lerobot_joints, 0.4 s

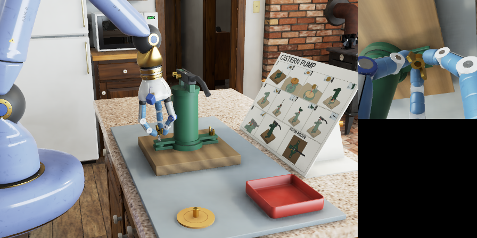R joints -10 13 4 121 -4 40 -115, 446 81 1016, 10 -1 -99, -65 76 -7, 14, tips 0 -15 146, 14 8 146, -12 7 145. Torso joints 588. Base. Camera 193 -940 1377, 28 91 -30, 96 -29 -2
{"j1.pos": -9.5, "j2.pos": 13.4, "j3.pos": 3.8, "j4.pos": 121.2, "j5.pos": -3.9, "j6.pos": 39.8, "j7.pos": -114.7, "grip.pos": 10, "thumb_x.pos": 0.0, "thumb_y.pos": -14.9, "thumb_z.pos": 145.6, "index_x.pos": 14.3, "index_y.pos": 7.8, "index_z.pos": 145.7, "middle_x.pos": -11.8, "middle_y.pos": 6.8, "middle_z.pos": 144.7, "t1.pos": 587.9, "forward.pos": 0.0, "left.pos": 0.0, "turn_left.pos": 0.0}

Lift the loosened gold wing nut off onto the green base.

{"j1.pos": -3.4, "j2.pos": 17.1, "j3.pos": 0.7, "j4.pos": 120.9, "j5.pos": -0.3, "j6.pos": 41.6, "j7.pos": -115.7, "grip.pos": 0, "thumb_x.pos": 0.0, "thumb_y.pos": -10.6, "thumb_z.pos": 143.8, "index_x.pos": 9.4, "index_y.pos": 2.3, "index_z.pos": 142.6, "middle_x.pos": -10.2, "middle_y.pos": 5.7, "middle_z.pos": 144.5, "t1.pos": 587.9, "forward.pos": 0.2, "left.pos": 0.0, "turn_left.pos": 0.0}
